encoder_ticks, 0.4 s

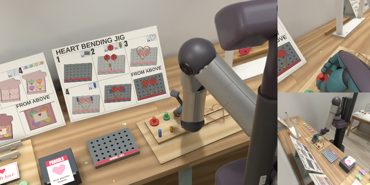R joints -44 53 -13 118 49 -41 58, 540 182 51, 57 41 -72, 58 -81 0, 11, tips 15 28 124, 15 65 125, 6 44 75, -10 40 66, -21 39 59. Torso joints 663. Camera -531 434 1197, 72 -7 -69, -17 -98 -8
1542,2651,1898,3385,2611,1586,2702,11,15,28,124,15,65,125,6,44,75,-10,40,66,-21,39,59,663

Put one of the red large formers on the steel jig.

1540,2653,1897,3385,2611,1587,2703,4,15,33,124,15,60,125,6,44,74,-10,40,66,-21,39,60,662
